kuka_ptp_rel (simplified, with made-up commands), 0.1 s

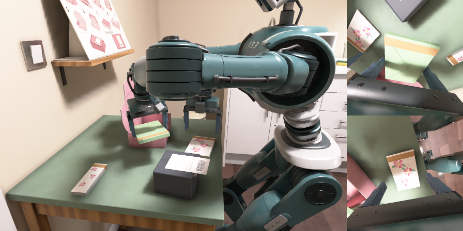R joints 87 7 -96 118 84 -86 27, 270 36 863, 0 -1 -100, -99 11 0, 104. L joints 102 47 -107 111 99 -65 5, 435 142 895, 5 -25 -97, 84 54 -9, 99. Torso joints 337. Base. Camera 186 785 1217, 23 -90 -37, -97 -24 -2

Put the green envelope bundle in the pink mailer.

R: PTP_REL {A1 -0.17, A2 -0.04, A3 -0.23, A4 -0.08, A5 -0.25, A6 0.13, A7 -0.01}
L: PTP_REL {A1 -1.66, A2 -4.39, A3 1.18, A4 -2.69, A5 -0.29, A6 1.24, A7 -2.68}
L: GRIP(93.3)
SET_torso({t1 1.8})
